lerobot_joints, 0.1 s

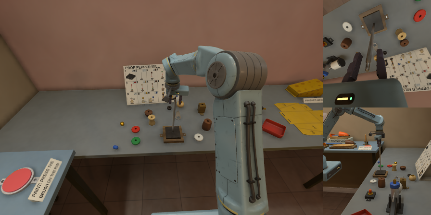R joints 1 33 19 86 -33 74 7, 603 104 271, 1 -1 -100, 13 99 -1, 36. Torso joints 570. Camera 24 180 738, 75 -3 -66, -5 -100 0
{"j1.pos": 1.2, "j2.pos": 32.8, "j3.pos": 19.0, "j4.pos": 85.9, "j5.pos": -32.8, "j6.pos": 74.0, "j7.pos": 7.1, "grip.pos": 51, "t1.pos": 570.1}

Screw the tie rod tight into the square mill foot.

{"j1.pos": 6.2, "j2.pos": 32.9, "j3.pos": 26.5, "j4.pos": 87.7, "j5.pos": -36.8, "j6.pos": 74.2, "j7.pos": -17.5, "grip.pos": 51, "t1.pos": 570.8}
